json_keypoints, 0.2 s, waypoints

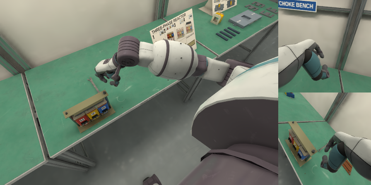R 557 -161 955, -1 1 -100, 89 47 0, 6, tips 24 39 133, 26 77 135, 9 55 93. L 758 480 1144, 52 -52 -67, -84 -43 -32, 18, tips 24 -31 134, 25 -86 135, 8 -54 93. Base. Camera 128 -41 1500, 45 -32 -83, -58 -82 0
{"right": {"points": [557.8, -162.6, 1074.9, 545.5, -167.4, 954.9, 568.8, -155.2, 954.9], "thumb": [24.2, 39.3, 133.3], "index": [26.3, 77.1, 135.4], "middle": [8.8, 54.8, 93.0]}, "left": {"points": [695.0, 542.9, 1225.2, 741.8, 471.9, 1138.4, 773.7, 488.4, 1150.4], "thumb": [24.0, -31.4, 133.6], "index": [25.3, -85.5, 134.7], "middle": [8.4, -54.0, 92.8]}, "base": [0.0, 0.0, 0.000]}

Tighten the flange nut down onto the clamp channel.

{"right": {"points": [556.9, -140.1, 1068.1, 535.7, -140.7, 949.2, 552.5, -119.6, 949.2], "thumb": [23.9, 38.5, 133.3], "index": [26.3, 77.1, 135.2], "middle": [8.8, 54.8, 93.4]}, "left": {"points": [694.9, 543.2, 1224.1, 740.6, 471.5, 1137.2, 773.8, 488.4, 1149.5], "thumb": [24.0, -30.7, 133.5], "index": [25.0, -85.6, 134.7], "middle": [8.4, -54.0, 92.9]}, "base": [-0.1, -0.1, 0.000]}
